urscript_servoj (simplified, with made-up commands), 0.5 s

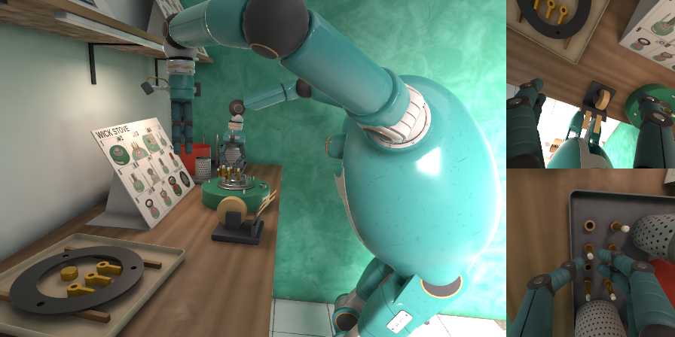R joints 109 68 -104 77 109 -65 11, 592 -317 72, 6 5 -100, 96 27 8, 16, tips 0 -17 146, 12 17 147, -12 16 146. L joints 128 80 -94 96 -67 91 -19, 501 287 263, 1 0 -100, 50 -87 1, 126, tips 0 75 145, 12 -74 147, -12 -74 147. Torso joints 435. Base. Camera 148 945 386, 26 -94 -24, -96 -27 4
right: servoj([1.9100, 1.1835, -1.8094, 1.3498, 1.9076, -1.1326, 0.1967])
right: rq_move(222)
right: set_thumb([0.000, -0.017, 0.146])
right: set_index([0.012, 0.017, 0.147])
right: set_middle([-0.012, 0.016, 0.146])
left: servoj([2.2317, 1.3909, -1.6433, 1.6683, -1.1754, 1.5901, -0.3340])
left: rq_move(0)
left: set_thumb([0.000, 0.075, 0.145])
left: set_index([0.012, -0.074, 0.147])
left: set_middle([-0.012, -0.074, 0.147])
set_torso([0.435])
set_base([0.000, 0.000, 0.0000])

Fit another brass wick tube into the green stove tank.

right: servoj([1.8701, 1.1702, -1.8065, 1.3444, 1.8918, -1.0941, 0.1987])
right: rq_move(225)
right: set_thumb([0.000, -0.015, 0.146])
right: set_index([0.012, 0.015, 0.147])
right: set_middle([-0.012, 0.014, 0.146])
